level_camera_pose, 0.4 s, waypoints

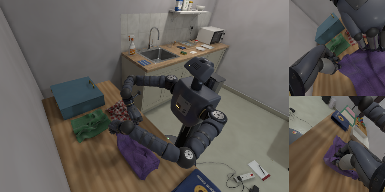R 8 743 637, 1 100 -2, 64 -2 -77, 0, tips 15 38 125, 21 54 127, 1 52 125, -13 48 122, -27 49 109. L -109 741 552, -9 99 10, 64 13 -76, 1, tips 15 -37 125, 22 -54 127, 1 -51 126, -13 -47 122, -27 -49 110. Base. Camera 1690, 5 62 78, 100 -9 0
R502686409501600498564498423000t500500500i500500500m500500500r500500500l500500500 L473685388491599510564513424001t500500500i500500500m500500500r500500500l500500500 B500500500

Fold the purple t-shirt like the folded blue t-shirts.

R508681401498600502564503423000t507543474i498473487m503487493r500499500 L479681379486598517563522425000t507455473i497527486m503513493
